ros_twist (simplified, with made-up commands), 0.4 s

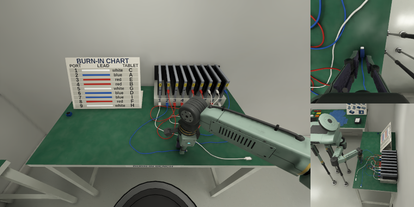R 501 -118 830, 0 0 -100, -100 1 0, 19. Base. Head 0 43. Camera 238 0 1353, 73 0 -69, 0 -100 0

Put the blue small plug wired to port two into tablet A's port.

twist: {linear: {x: -0.001, y: 0.000, z: -0.026}, angular: {x: 0.00, y: 0.00, z: 0.00}}
gripper: {position: 0.019}
cmd_vel: {linear: {x: 0.000, y: 0.000}, angular: {z: 0.000}}
head: {pan: 0.00, tilt: 0.00}
